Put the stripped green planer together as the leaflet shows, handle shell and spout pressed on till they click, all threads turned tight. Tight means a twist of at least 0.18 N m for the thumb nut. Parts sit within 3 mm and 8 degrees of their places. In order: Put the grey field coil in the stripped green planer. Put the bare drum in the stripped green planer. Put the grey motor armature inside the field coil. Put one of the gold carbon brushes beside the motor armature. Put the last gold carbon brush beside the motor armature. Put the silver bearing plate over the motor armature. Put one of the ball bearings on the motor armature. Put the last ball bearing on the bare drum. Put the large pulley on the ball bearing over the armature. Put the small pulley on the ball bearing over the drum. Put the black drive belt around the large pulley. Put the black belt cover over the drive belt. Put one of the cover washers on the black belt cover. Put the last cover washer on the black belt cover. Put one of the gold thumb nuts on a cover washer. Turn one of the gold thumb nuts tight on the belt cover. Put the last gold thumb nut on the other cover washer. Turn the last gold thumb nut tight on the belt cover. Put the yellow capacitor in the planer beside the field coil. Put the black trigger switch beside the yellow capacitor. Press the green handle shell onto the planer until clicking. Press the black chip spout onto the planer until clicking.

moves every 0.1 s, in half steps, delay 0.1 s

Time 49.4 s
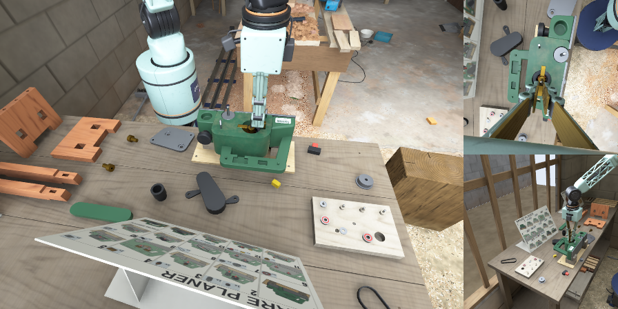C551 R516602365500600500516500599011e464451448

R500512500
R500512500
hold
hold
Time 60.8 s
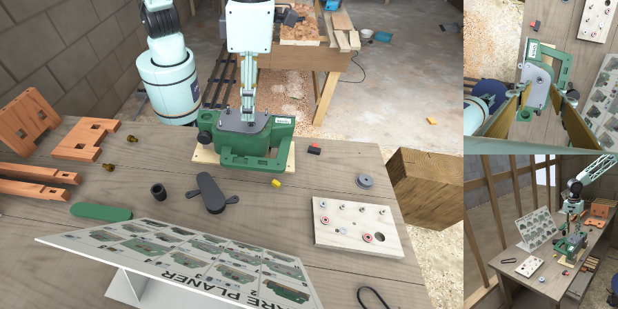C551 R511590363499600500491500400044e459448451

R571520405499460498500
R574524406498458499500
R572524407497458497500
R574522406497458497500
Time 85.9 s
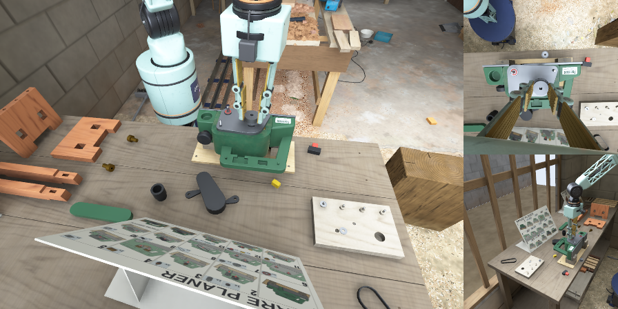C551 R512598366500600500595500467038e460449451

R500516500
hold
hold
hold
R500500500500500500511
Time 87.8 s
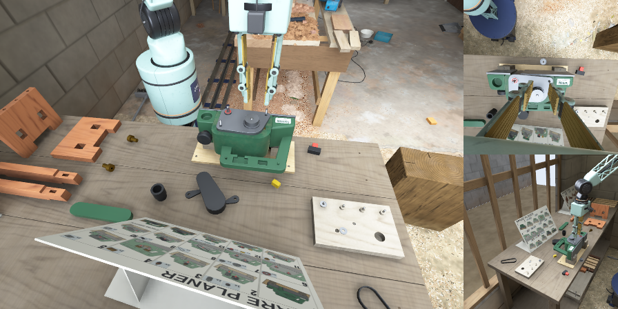C551 R517591380500600492597498478043e459442467

R518590545489478504500
R511598528489478504500
R508602519488480502500
R503592510490484501500
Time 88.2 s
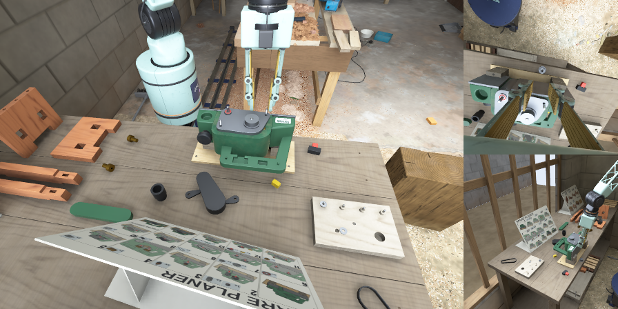C551 R521610388499598483600500493043e467444465

R502582506492488500500
R501562504496492499500
R499544502498496499500
R500524500
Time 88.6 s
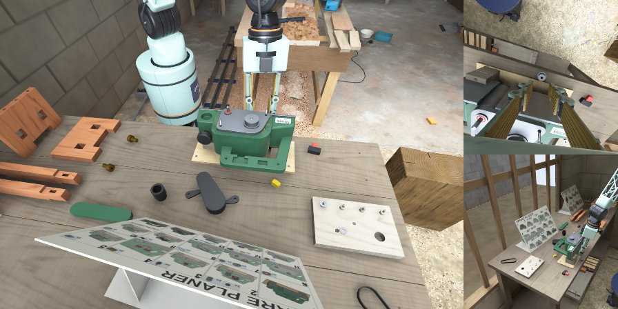C551 R521625389500598478600500501043e473449460

R498512501
hold
hold
hold
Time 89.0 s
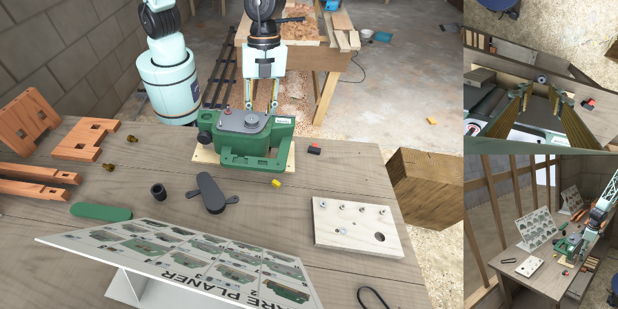C551 R521628389501597478600500501043e474450459

R501510504
R500524508
R500538508
R500540506
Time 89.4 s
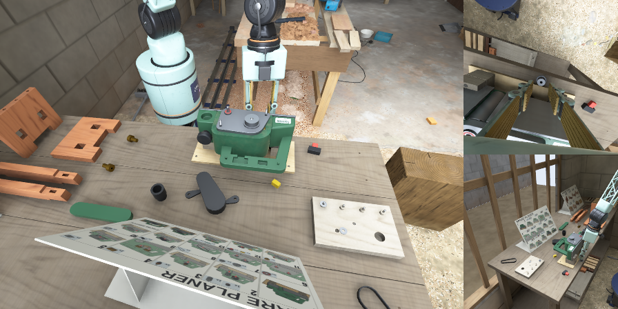C551 R521632390500597478600500501043e476451457

R501536504
R501528504
R501514502
hold
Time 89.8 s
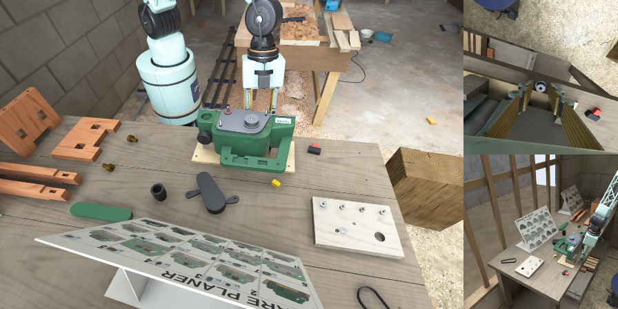C551 R521638391500597478600500501043e479454454

hold
hold
R500500500500500500460
R500500500500500500460
R500500500500500500460
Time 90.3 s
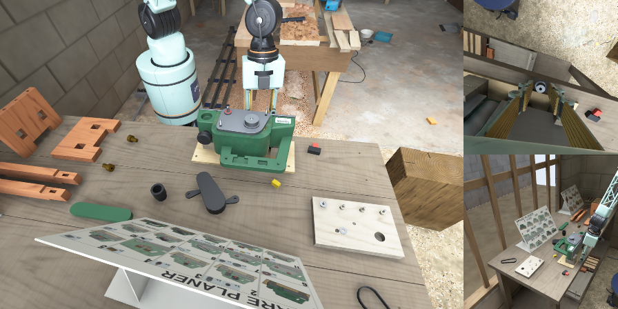C551 R521638391500597477600500501040e479454454

R500500500500500500460
hold
hold
R500498500
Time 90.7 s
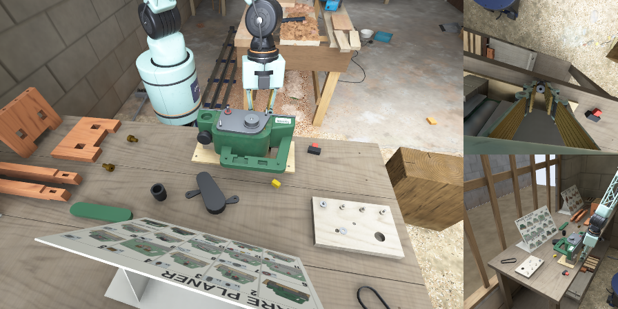C551 R521638391500597477600500501021e479454454

R500484500
R500464500
R498438501500504500500
R498420499500508500500
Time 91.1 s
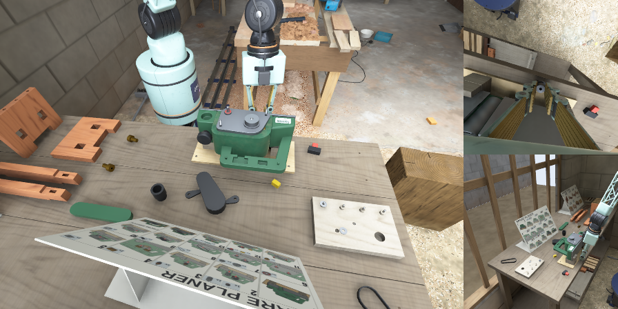C551 R521631391501597477600499500021e476451459

R495402497502512501500
R492394494502516501500
R486388494502520501500
R478390490501520502500
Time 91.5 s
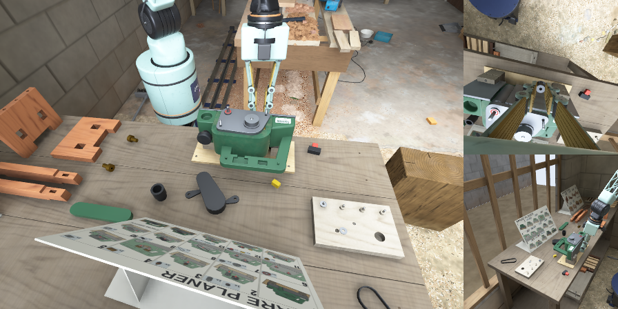C551 R520613390499597478600499492021e468444467

R466394485501520502500
R452406479501522502500
R428428470501522502500
R412454464499518502500
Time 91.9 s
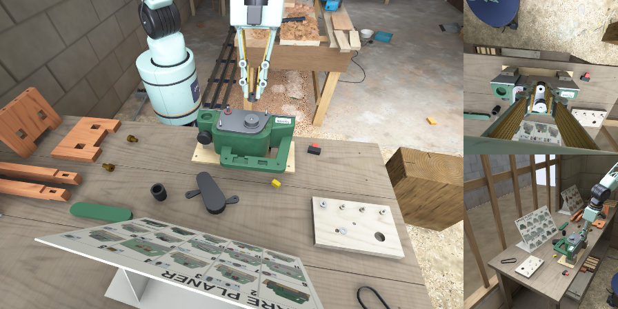C551 R510590387496598479597499476021e453437477

R414484464499516502500
R429504472499512504500
R459524481
R481530491497504505500
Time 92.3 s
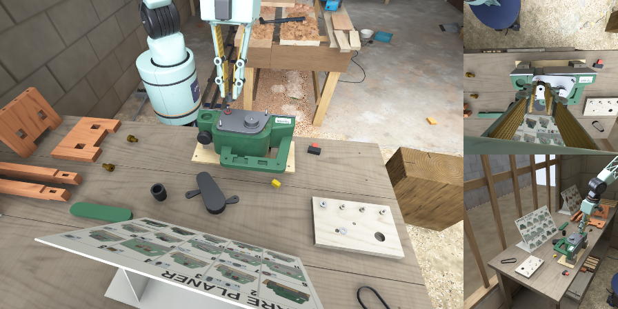C551 R495590381494598480595499468021e448436476

R498522499
R500508500
hold
hold
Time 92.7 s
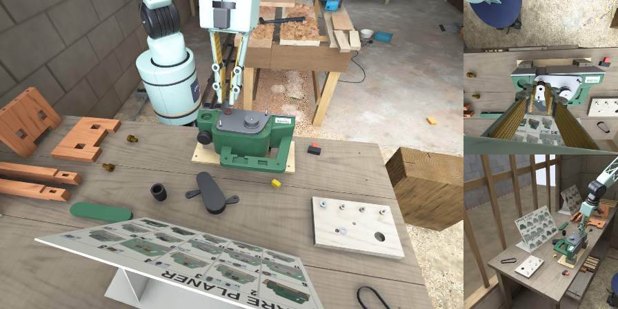C551 R495593381493597478594500467021e449436475

hold
hold
R500506500
R500510500
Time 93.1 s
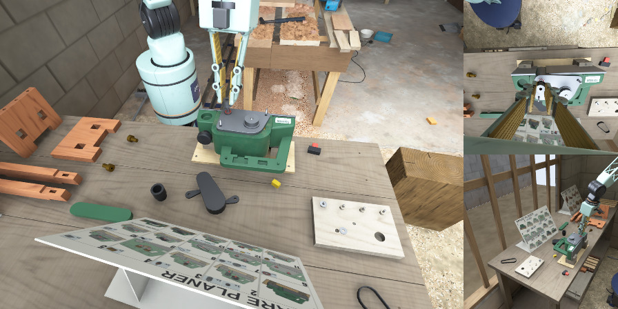C551 R495593381493597478594500467021e449436475

R500514500
R500514500
R500518500
R500520500
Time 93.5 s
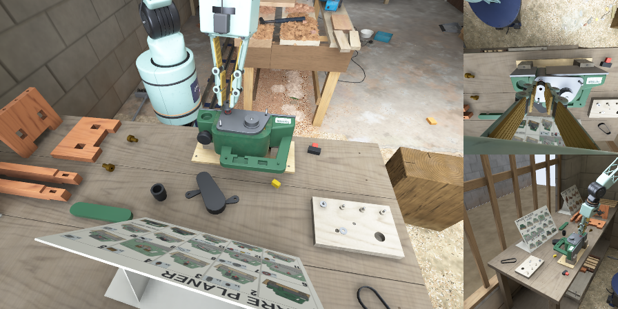C551 R495595381493597478594500467021e450437474

R498520501
R498518501
R500510500
hold
